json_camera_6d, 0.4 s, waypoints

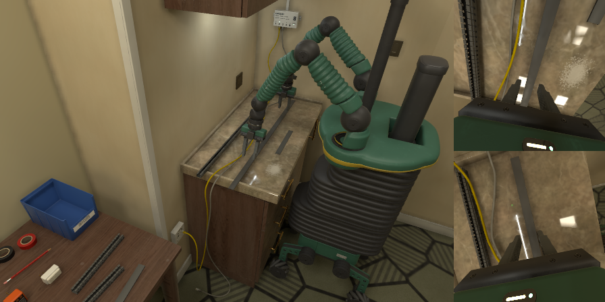R 352 -273 1888, 4 68 73, 90 30 -33, 42. L 106 21 1469, -14 89 44, 90 30 -32, 42. Base. Camera 999, 1 -80 -60
{"right": {"position": [0.352, -0.273, 1.888], "rotation": [0.442, -0.670, 0.596, 0.896, 0.302, -0.326], "gripper": 0.042}, "left": {"position": [0.106, 0.021, 1.469], "rotation": [0.412, -0.346, 0.843, 0.900, 0.300, -0.317], "gripper": 0.042}, "base": [0.000, 0.000, 0.000]}

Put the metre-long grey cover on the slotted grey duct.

{"right": {"position": [0.352, -0.235, 1.908], "rotation": [0.437, -0.523, 0.732, 0.899, 0.273, -0.342], "gripper": 0.039}, "left": {"position": [0.114, 0.050, 1.501], "rotation": [0.438, -0.514, 0.738, 0.899, 0.273, -0.343], "gripper": 0.039}, "base": [0.000, 0.000, 0.000]}
